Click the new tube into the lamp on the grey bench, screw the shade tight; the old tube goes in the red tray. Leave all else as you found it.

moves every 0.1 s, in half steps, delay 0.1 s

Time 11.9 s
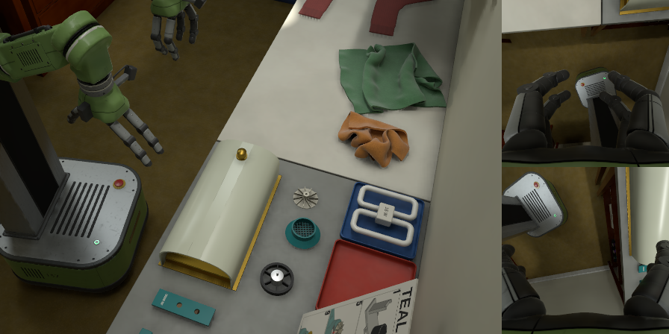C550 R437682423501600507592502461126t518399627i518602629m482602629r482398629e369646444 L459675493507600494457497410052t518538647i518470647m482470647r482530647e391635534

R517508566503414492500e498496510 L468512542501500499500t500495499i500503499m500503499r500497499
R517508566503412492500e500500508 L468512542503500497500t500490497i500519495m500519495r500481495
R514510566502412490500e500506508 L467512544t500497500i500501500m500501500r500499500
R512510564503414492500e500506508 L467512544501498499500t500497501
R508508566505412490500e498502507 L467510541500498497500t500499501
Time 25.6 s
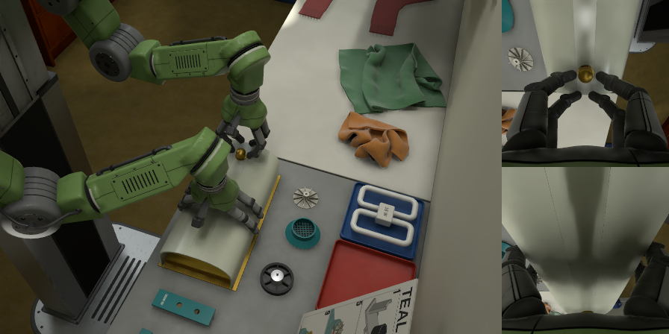C550 R490718401507598519405500532126t518415639i518584639m482583641r482417640e412670371 L502702436499600500415499552032t518525646i518477646m482482646r482518646e434660463

L511498488498616499500t500498500m500496500r500504500
Re500502500 L508498486498614499500t500497500e506476499
L503500485500614500500
Rt500534509i500443509m500437507r500560508 L500500483500616500500
L497500483500616500500
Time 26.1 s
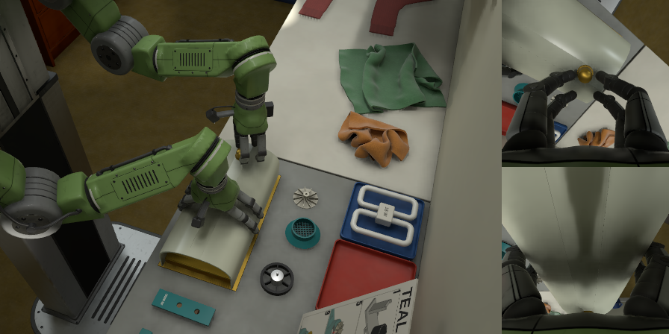C550 R490718401507598519405500532126t518415639i518584640m482583641r482417640e412670371 L504702432499600500500500600029t518522646i518478646m482478646r482521646e436655463

L494498484498616499500
L491498486498614499500
L488498486498614499500
L485498489500614500500
L483500493500616500500
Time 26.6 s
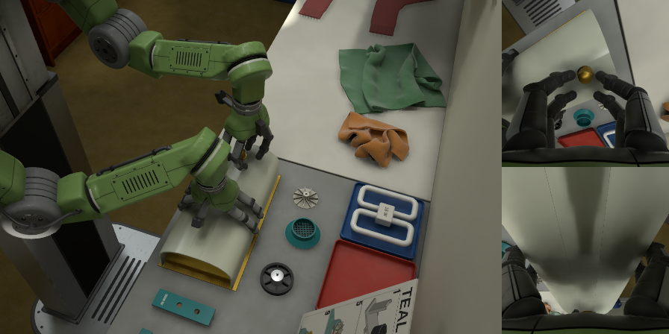C550 R490718401507598520405500532126t518415639i518584640m482583641r482417640e412670371 L502702428500600500585500553029t518522646i518478646m482478646r482522646e435651463

L481500496500616500500
L481498499498616499500e486498509
Re500504500 L482498502500616500500e486510509
L481500506500616500500e486506509
L484500508500616500500e484500508
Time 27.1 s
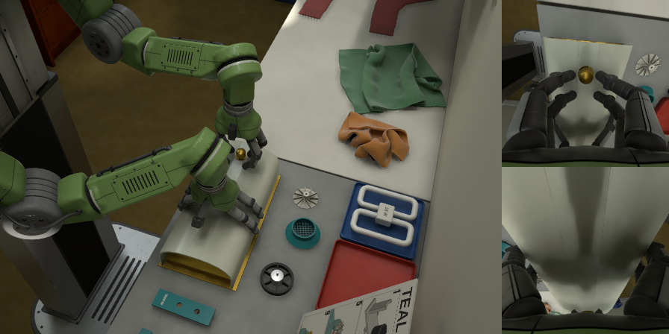C550 R490718401507598520405500532126t518415639i518584640m482583641r482417640e412671371 L498702428500600500589500455029t518522646i518478646m482478646r482522646e431650465

Re500498500 L486500512500614500500e484504508
L489500515500614500500e485506507
L491500516500616500500e487502505
Re500498500 L494500518500616500500e490506503
L499498519500616500500e493506500
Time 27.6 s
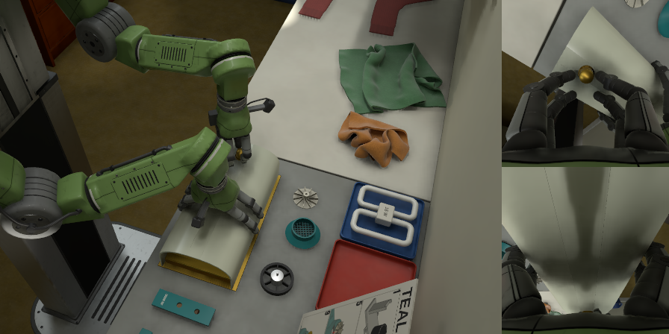C550 R490718401507598520405500532126t518415639i518584640m482583641r482417640e412670371 L495702432500600500508500400029t518522646i518478646m482478646r482522646e428651467

L503498517500610500500e496498499
L503500512500588500500
Rt501533509i500444509m500436506r500561507 L501500508500560500500
L499500504500532500500
hold
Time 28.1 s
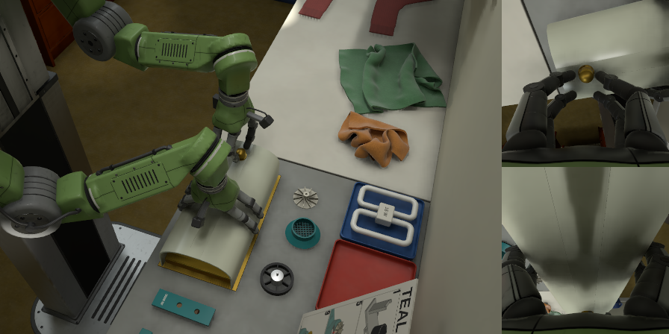C550 R490718401507598520405500532126t519415639i518584640m482583641r482417640e412670371 L496702434500600500445500417029t518522646i518478646m482478646r482522646e427649467

hold
L500498500
Lt500498500i500502500m500502500r500498500
Lt500496500i500504500m500505500r500495500
L498500499500498500500t500496500i500504500
L498500499500496500500t500496500i500504500m500505500r500495500
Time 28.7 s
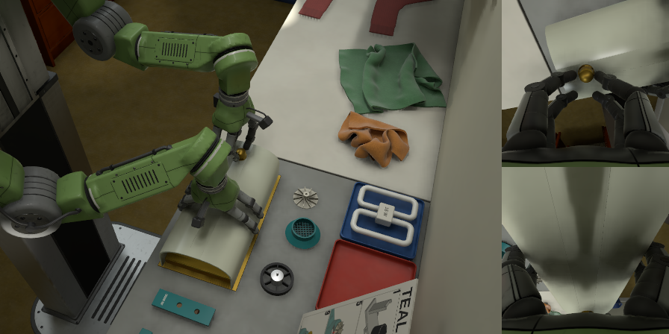C550 R490718401507598520405500532126t519415639i518584640m482583641r482417640e412670371 L496702434500600500444500417022t518519646i518481646m482482646r482518646e427649467

L498500499500494500500t500501500i500504500
L497498500500490500500t500495498i500507498m500507498r500493498
L498498499500484500500t500483493i500522490m500522490r500478490
L496500495500464500500t500474487i500534480m500533480r500467480
L496498492500440500500t500475487i500534480m500526483r500474483
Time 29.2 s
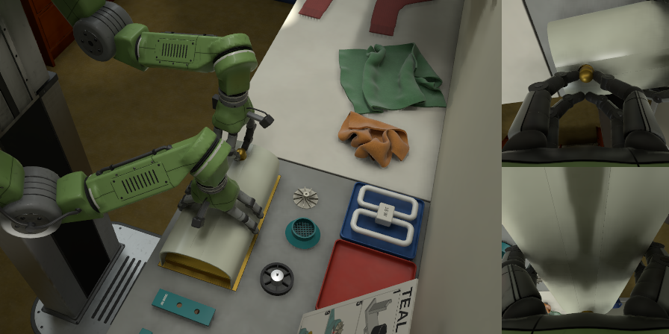C550 R490718401507598520405500532126t519415639i518584640m482583641r482417640e412670371 L496702434500600500457500410015t518516646i518485645m482495642r482505642e427650467

L497498488501412498500t500476489i500531483m500522487r500478487
L499498484501390498500t500478490i500529485m500520489r500480489
L502496484500380500500t500479490i500528486m500519490r500481490
L504498484500378500500t500480491i500527487m500518491r500482491
L511498485500378500500i500526487m500517491r500483491
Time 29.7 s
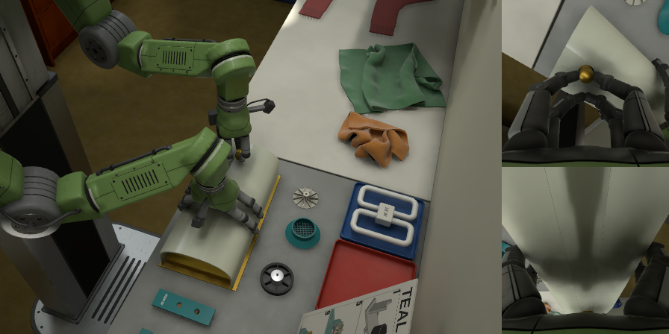C550 R490718401507598520405500532126t519415639i518584640m482583641r482417640e412670371 L496702430500600500546500411015t518516646i518485645m482495642r482505642e430656466

L511498488501378498500t501481492i500525489m500516492r500484492
L514498491500378500500t501482493i500523490m500514493r500486493
L516498494500378500500t501483493i500522490m500513493r500487493
Rt500532509m500435506r500562507 L517498500500378500500t500484494i500521491m500512494r500488494
L518498503500378500500t500486494i500519492m500510495r500490495
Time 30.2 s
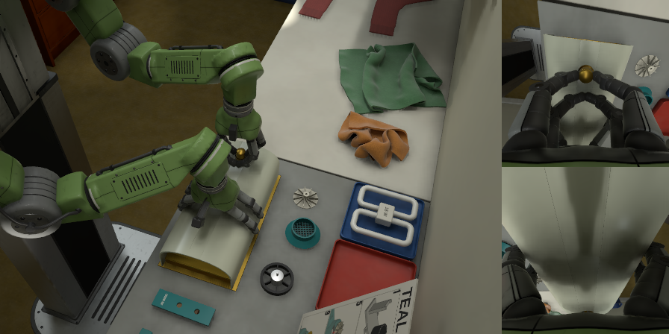C550 R490718401507598520405500532126t519415639i518584640m482583641r482417640e412670371 L500702427500600500600500498016t518516646i518485646m482495643r482505643e435661463

L517498507500378500500t500487495i500517493m500508496r500492496e516508492
L515498511502378501500t500488495i500516493m500507497r500493497e511498495
L512500514502378501500t501489496i500515494m500506498r500494498e507494497
L510500517500378500500t501490496i500514494m500505498r500495498e503496500
L506498519500378500500i499514495e500500500
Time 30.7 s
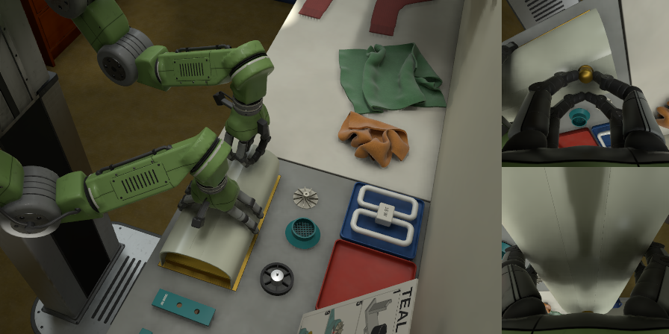C550 R490718401507598520405500532126t519415639i518584640m482583641r482417640e412669371 L504702429500600500550500587016t518516646i518484646m482494643r482506643e438662462

L502498521500378500500t500491497i499513495m500504498r500496498e496502502
L498498520500378500500e493500503
L493498520500378500500t500492497i499512495m500503498r500497498e489496505
L490500517502378501500i499512496m500503499r500497499e488498506
L487500515500380500500t500493497i499511496m500502499r500498499e487500505
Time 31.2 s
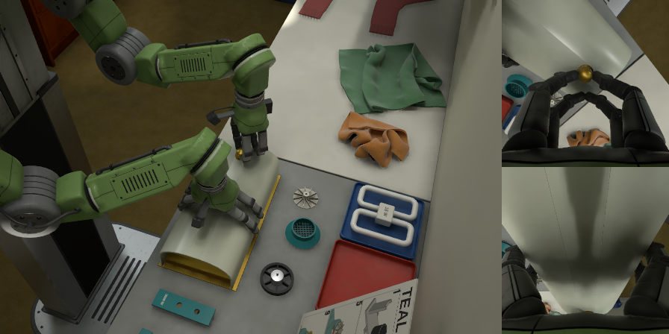C550 R490718401507598520405500532126t519415639i518584640m482583641r482417640e412669371 L504702434500600500447500585017t518516646i518483646m482494643r482506643e436662463

L483498513500378500500i499512495e484502506
L482498512500378500500i499512495m500503499r500497499e483500507
L481500506500378500500t501492497i499513495m500504498r500496498e484502506
L480500503500384500500t501491497i499514495m500505498r500495498e487504505
L484498501500408500500i499514495e492508504
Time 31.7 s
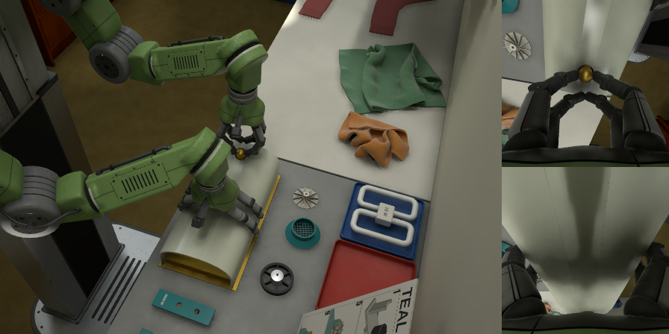C550 R490718401507598520405500532126t519415639i518584640m482583641r482417640e412670371 L500702436500600500400500495017t518516646i518484646m482494643r482506643e432663464

L490498500500438500500t500490496i499515494m500506497r500494497
L494498498500468500500i499515495m500505498r500495498
Rt500531509i500445509m500434506r500563507 Lt500491496i499513495m500504498r500496498
Li499513495
Lt500491497i499512496
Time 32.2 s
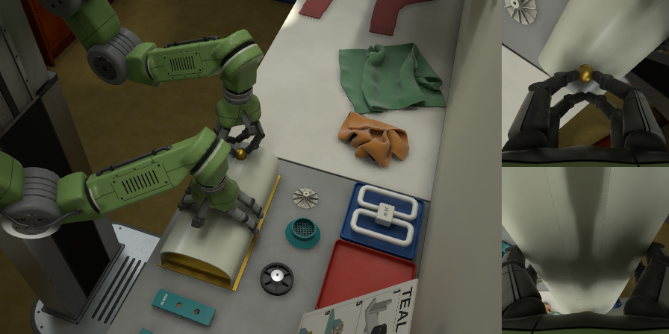C550 R490718401507598520405500532126t518415639i518584640m482583641r482417640e412670371 L498702436500600500406500467017t518516646i518484646m482494643r482506643e431664465

Lt500493498i499510497m500503499r500497499
L500500500500504500500t500498499i500504499m500501500r500499500
L502500501500510500500t500501500i500499500m500499500r500501500
L502500501500522500500i500499500m500499500r500501500
L503500502500538500500t500501500i500498500m500498500r500502500
L509500501500570500500t500502500i500498500m500497500r500503500
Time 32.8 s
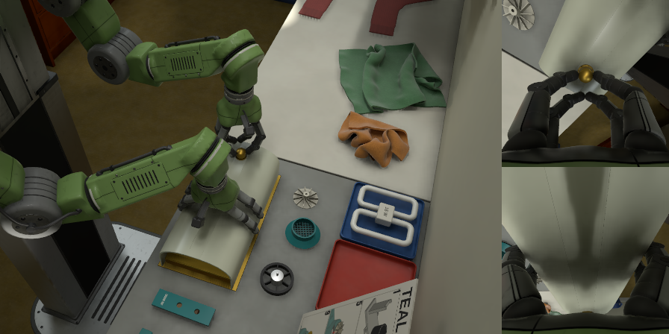C550 R490718401507598520405500532126t518415639i518584640m482583641r482417640e412670371 L499702436500600500402500482021t518518647i518482647m482492644r482508644e432663465

L514498501500598500500t500505500i500495500m500493501r500507501
L515498496500612500500t500503500m500490502r500510502
L515498493500614500500i500498500m500490502r500509502
L513500489500614500500m500493502r500507502
L512500487500614500500m500496501
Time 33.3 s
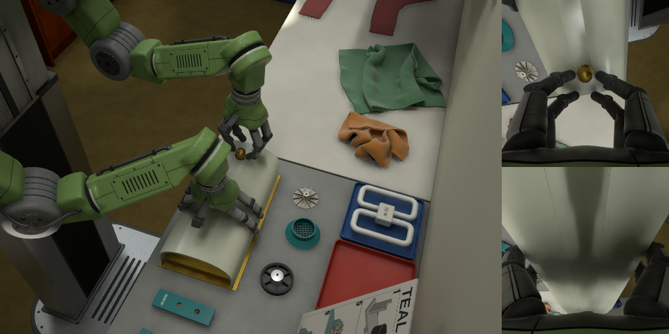C550 R490718401507598520405500532126t518415639i518584640m482583641r482417640e412670371 L503702435500600500427499568029t518522647i518477647m482481646r482519646e434659463

L508500486498616499500r500503501
L504498484498616499500m500498500e504478498
Re498494499 L500498483500616500500e503474500
L497498483500614500500
Rt500530509i500446509m500433506r500564507 L493500485500614500500
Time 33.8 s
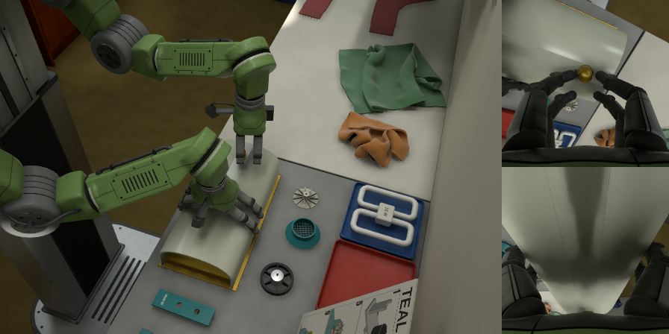C550 R490718401507598520405500532126t518415639i518584640m482583641r482417640e412669371 L504702431500600501520500598029t518522647i518478647m482478646r482522647e436654463

L492498484498616499500
L488500486498616499500
L485500489500614500500
L481500492500614500500
L482498494500616500500e488494506
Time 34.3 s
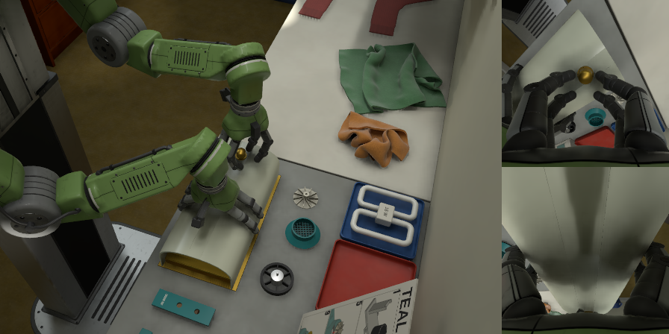C550 R490718401507598520405500532126t518415639i518584640m482583641r482417640e412669371 L501702428500600500594500534029t518522647i518478647m482478646r482522647e434650464

L481500499500616500500e487502508
L482498504500614500500e486504509
L483498507500614500500e484502508
L483500510500614500500e484502508
L486500512500616500500e485504507
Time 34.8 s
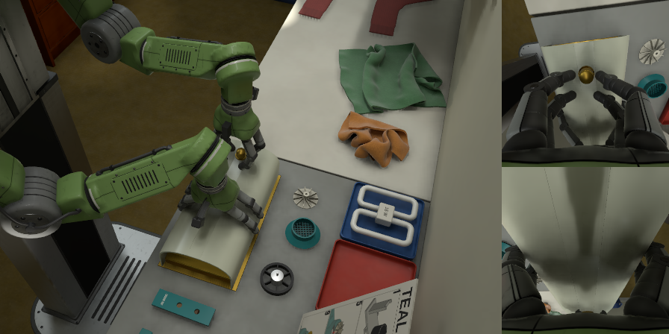C550 R490718401507598520405500532126t518415639i518584640m482583641r482417640e412670371 L497702428500600500578500438029t518522647i518478647m482478646r482522647e430650466

L489500515500616500500e485502507
L491500516500614500500e489500505
L496498516500616500500e490500503
L499500519500616500500e494504501
L503500517500610500500e496498499
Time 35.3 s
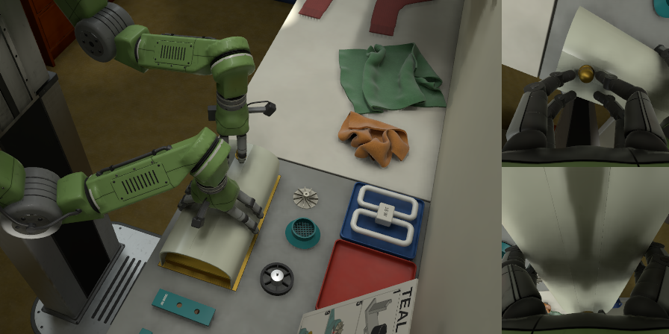C550 R490718401507598520405500532126t518415639i518584640m482583641r482417640e412670371 L495702433500600500488500401029t518522647i518478647m482478646r482522647e427651467

L503500512500588500500e498494499
L501498508500560500500
L499500504500532500500
hold
Ri500447509m500432505r500565507 L500500500
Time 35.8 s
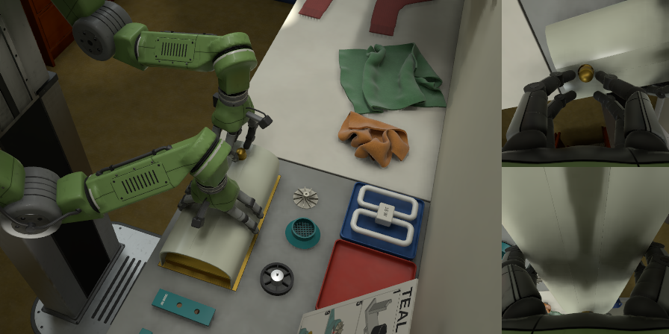C550 R490718401507598520405500532126t518415639i518584640m482583641r482417640e412670371 L496702434500600500444500417029t518522647i518478647m482478646r482522647e427649467

hold
Lt500497500i500503500m500502500r500497500
L497500500500498500500t500495500i500505500m500504500r500495500
Lt500495500i500505500r500495500
L498500499500496500500t500495500i500505500m500504501r500495500
L500498500500494500500t500499500i500504500m500504501
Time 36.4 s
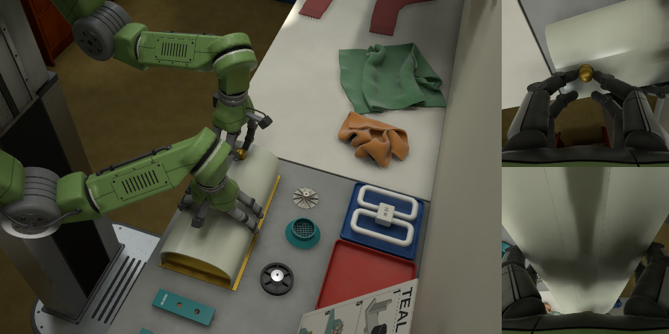C550 R490718401507598520405500532126t518415639i518584640m482583641r482417640e412670371 L496702434500600500445500416019t518517647i518482647m482482647r482516647e427650467

L500498500500490500500t500495498i500506498m500505498r500494498
L498500499500484500500t500486494i500518492m500516492r500483492
L496500495500464500500t500480491i500526487m500523488r500476488
L496498492500440500500t500482492i500523490m500515493r500484492
L498498486500412500500t500484493i500520491m500509496r500491496
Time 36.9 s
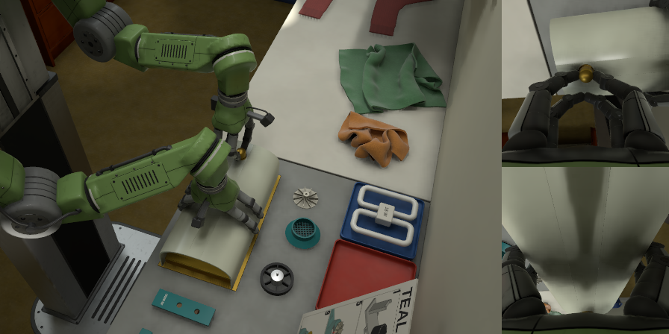C550 R490718401507598520405500532126t518415639i518584640m482583641r482417640e412670371 L495702433500600500468500405016t518516646i518485646m482493642r482504642e427651467

L499498484500392500500t500485494i500519492m500508497r500492497
L503498482501380498500t500486494i500518492m500507497r500493497
L504498484501378498500i500517493m500506498r500494497
L511498485500376500500t501487495i500516493
Rt500529509 L514498488500378500500i500515494m500505498r500495498
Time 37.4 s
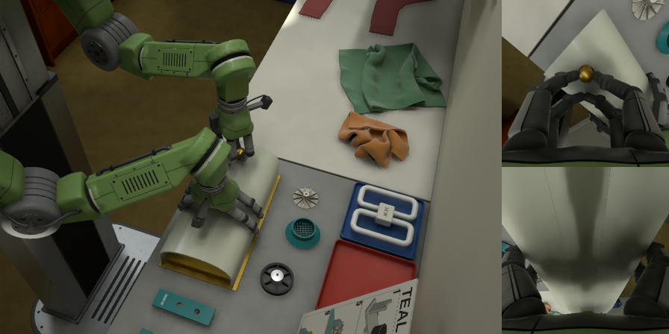C550 R490718401507598520405500532126t518415639i518584640m482583641r482417640e412670371 L496702429500600500564500423016t518516647i518485646m482492643r482504642e431657466

L516498492500378500500t501488495r500496498
L516498494500378500500i500515494m500504498
L517498500500376500500i500514494r500496498
L518498503500378500500e517510490
L517498507500378500500e513502492
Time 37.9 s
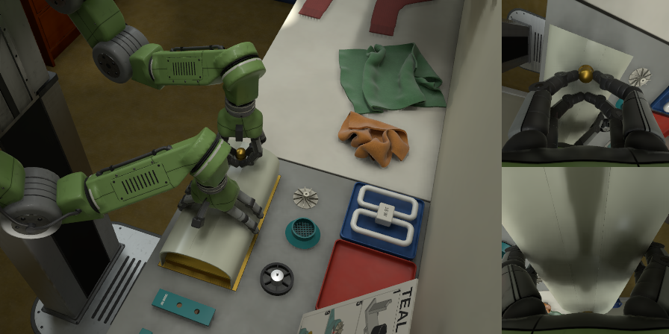C550 R490718401507598520405500532126t518415639i518584640m482583641r482417640e412670371 L501702427500600500598500519016t519516646i518484646m482492643r482505643e436662463

L516498512502378501500i500515494e511500495
L511498515502378501500e508500496
L510498517502378501500e503500500
Ri500448509m500431505 L506498519500378500500e499498502
L502498521500378500500e496498502
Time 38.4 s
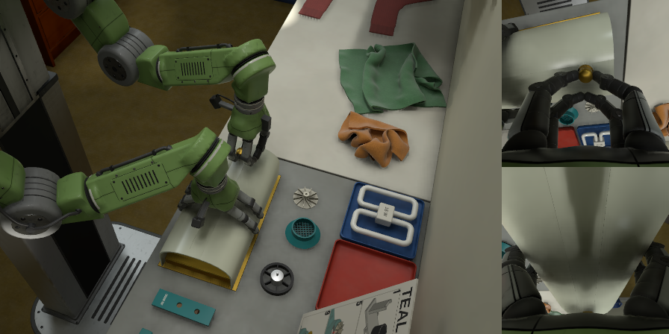C550 R490718401507598520405500532126t518415639i518584640m482583641r482417640e412670371 L504702430500600500530500595016t519516646i518484646m482492643r482505643e438662462

L498498520500378500500e492498504
L493498520500378500500e489498505
L489498519500378500500e488498506
L486498517502378501500e487498505
L483498513502378501500e485498507
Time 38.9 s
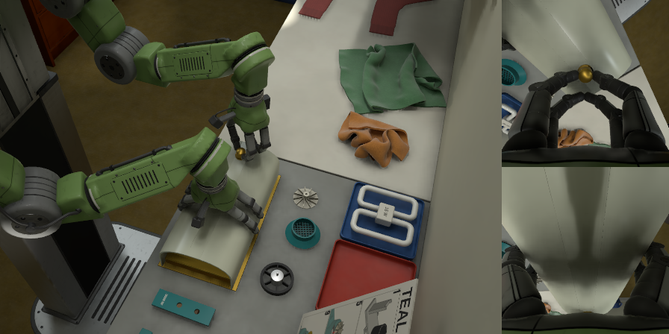C550 R490718401507598520405500532126t518415639i518584640m482582641r482417640e412670371 L503702435500600500431500572016t519516646i518483646m482492643r482505643e435662463

L481498509500378500500e483498507
L481498506498378499500e483502507
Rt500528509m500430505r500566507e500502500 L480498503499384502500e488512506
L484498498499408502500e493514503
L490498497500438500500i500517493m500505498
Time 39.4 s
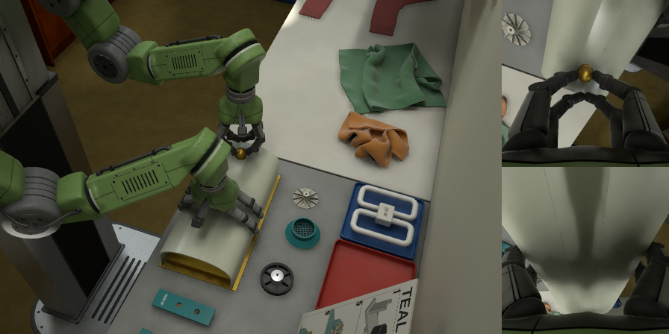C550 R490718401507598520405500532126t518414639i518584640m482582641r482416640e412670371 L499702436500600500402500481016t519516646i518484646m482492643r482505643e432663464

L494498498500468500500
hold
hold
L500498500500504500500t500492497i500513495m500504498r500497498
L502498501500510500500t500497499i500504499m500501500r500499500
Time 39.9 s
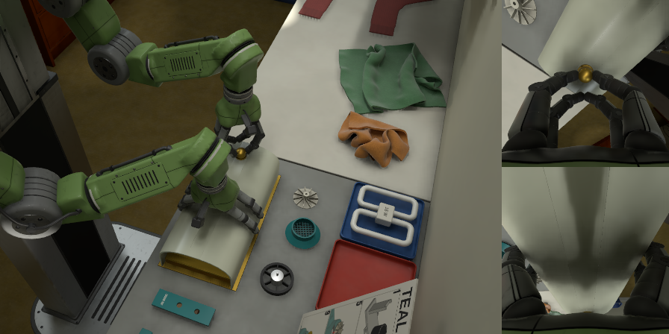C550 R490718401507598520405500532126t518414639i518583640m482582641r482416640e412670371 L498702436500600500405500468016t519516646i518484646m482492643r482505643e431664465

L502498501500522500500t500501500i500499500m500499500r500501500
L504498501500538500500t500501500r500501500
L510500500500570500500t500501500i500498500m500498500r500502500
L514500501500598500500t500502500i500498500m500497500r500502500
L517500497500612500500t500505500i500496500m500494501r500507501
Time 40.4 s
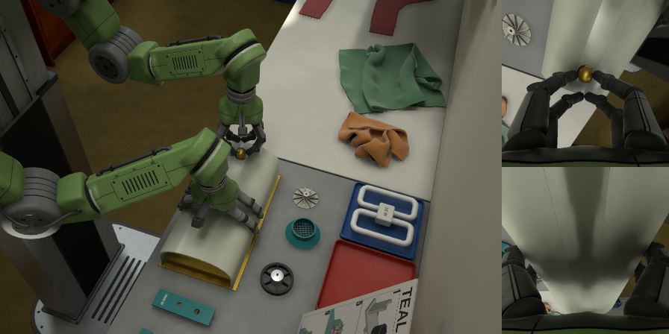C550 R490718401507598520405500532126t518414639i518583640m482582641r482416640e412670371 L501702436499600500401499515022t519519647i518481647m482490643r482507643e433662464

Ri500449510m500431505r500567507 L515498493500614500500m500492502r500511502
L513498489498616499500t500502500i500498500m500492503r500511503
L509500487498616499500m500493503r500508503
L508500486500616500500r500505502
L504500484500614500500e507478497
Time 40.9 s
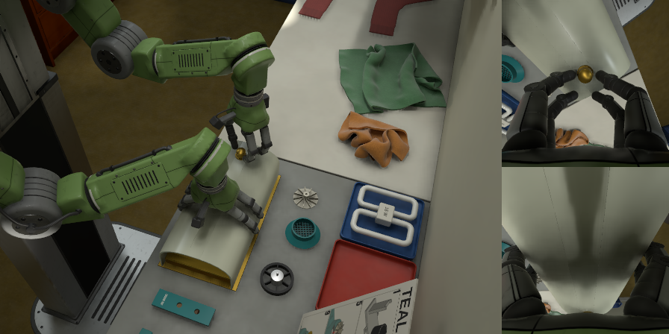C550 R490718401507598520405500532126t518414639i518584640m482582641r482416640e412670371 L504702434499600500461500592029t519522647i518478647m482480647r482520647e435658463

Re498496499 L503498482500614500500r500502500e503474500
L497498483498614499500m500499500
L493500485498616499500
L491500486498616499500
L488500486500614500500
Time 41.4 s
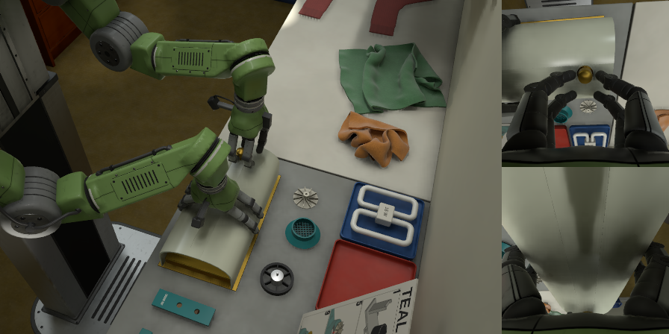C550 R490718401507598520405500532126t518414639i518584640m482582641r482416640e412670371 L503702429500600500558500582029t519522647i518478647m482478647r482522647e435652463

L487498488500614500500
Ri500450510r500568507 L484498491500614500500
L484500496500616500500e487492508
L481500499498616499500e484500508
L480500503498616499500e483504510
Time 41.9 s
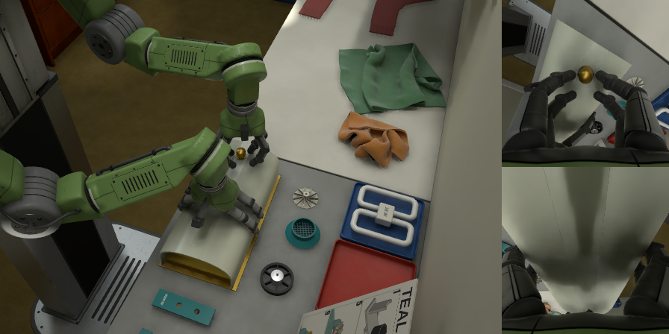C550 R490718401507598520405500532126t518414639i518584640m482582641r482416640e412670371 L500702427500600500600500494029t519522647i518478647m482478647r482522647e433649464

L483498507500616500500e483504510
L483498510500616500500e487502508
L486500512500616500500e485500507
L488500513500614500500e485504507
L494500515500614500500e489504505
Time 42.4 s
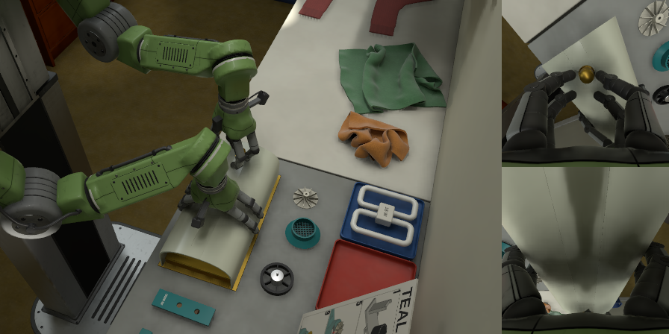C550 R490718401507598520405500532126t518414639i518584640m482582641r482416640e412670371 L496702430500600500547500412029t519522647i518478647m482478647r482522647e429650467

Re500500500 L496500516500616500500e490506503
L500498517500616500500e492504501
L502500518500612500500e494498501
L502500514500588500500e496494499
Rt500528509i500451509r500569506 L503500510500560500500
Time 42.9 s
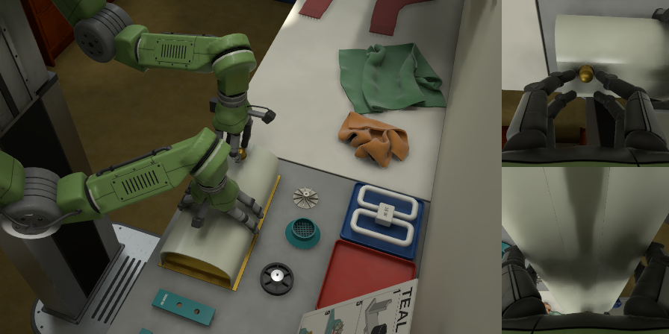C550 R490718401507598520405500532126t518414639i518584640m482582641r482416640e412670371 L496702434500600500456500410029t519522647i518478647m482478647r482522647e427650467

L502500504500530500500
hold
hold
Lt500497500i500503500m500503500r500497500
L498500499500498500500t500495500i500505500m500505500r500495500
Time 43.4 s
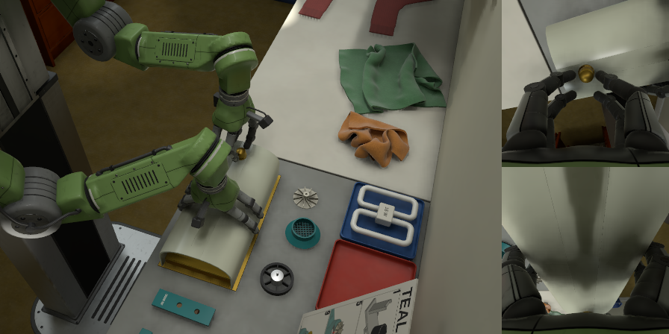C550 R490718401507598520405500532126t518414639i518584640m482582641r482416640e412670371 L496702434500600500444500417027t519521647i518478647m482479647r482521647e427650467

L498500499500496500500t500495500i500505500m500505500r500495500
L498498499500494500500t500495500i500505500m500505500r500495500
L498498499500490500500t500492497i500511496m500511496r500489496
L498500499500484500500t500483492i500525488m500523489r500477489
L498500496500464500500t500478489i500530483m500527485r500473485
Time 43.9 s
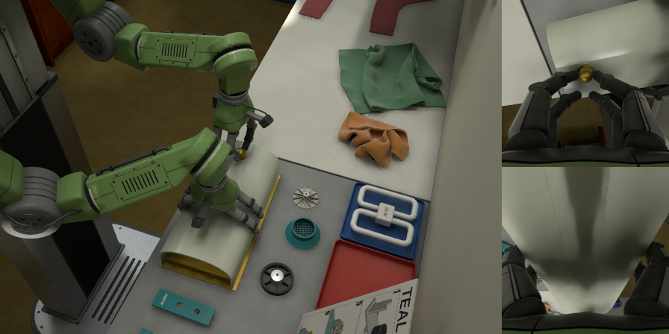C550 R490718401507598520405500532126t518414639i518584640m482582641r482416640e412670371 L496702434500600500451499413017t519517647i518484646m482494643r482507643e427650467

L496498492501440498500t500481491i500525487m500515492r500485492
L497498488501412498500t500483492i500522489m500512494r500489494
L499498484500392500500t500485493i500521490m500511495r500490495
L503496482500380500500i500520491m500510495
L504496484500378500500r500490495
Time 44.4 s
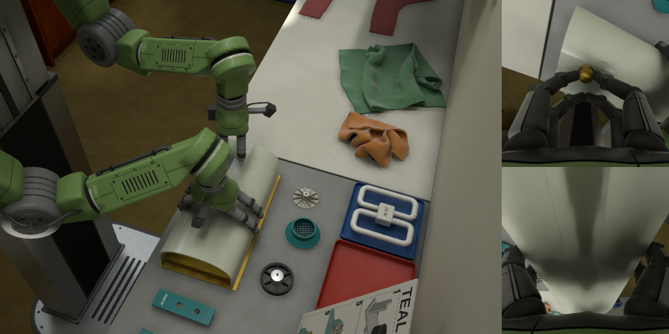C550 R490718401507598520405500532126t518414639i518584640m482582641r482416640e412670371 L495702431500600500526500403016t519516646i518485646m482494642r482506642e429655466

L509498484500378500500
L512498487500378500500
L514496491500378500500t500484493i500521490m500511494r500489495
L516496494500378500500
L518498498500378500500
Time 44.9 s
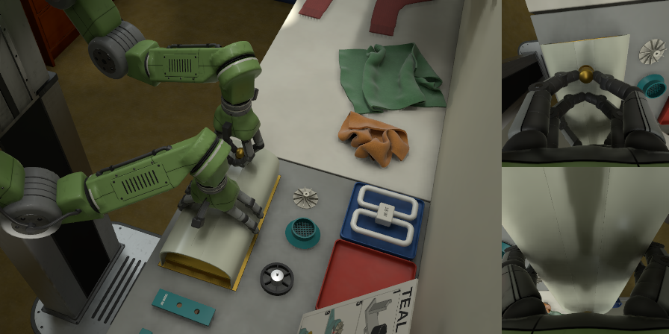C550 R490718401507598520405500532126t518414639i518584640m482582641r482416640e412670371 L499702427500600500597500477016t518516646i518485646m482495642r482506642e434661464

L518498503503378500500e517508490
L517498507503378500500e513498492
Rt500527509i500452510m500430505r500570506 L515498511500378500500e509496494
L512496514500378500500e507500497
L510498517500378500500e504500498
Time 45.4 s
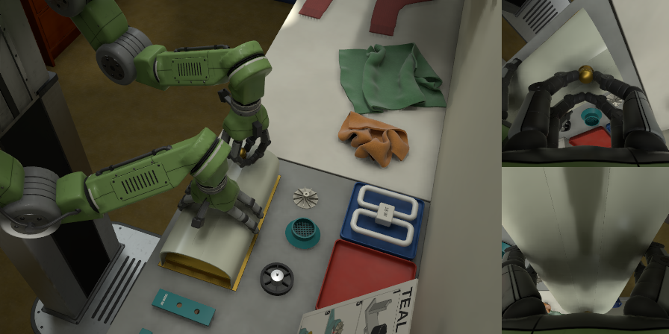C550 R490718401507598520405500532126t518414639i518584640m482582641r482416640e412670371 L503702429500600500567500574016t518516646i518484646m482495642r482506642e437662462

L506498519500378500500e500498500
L503496520500378500500e496496502
L498498520500378500500e495498504
L495498521500378500500e492498504
L492498519502378501500e489498505
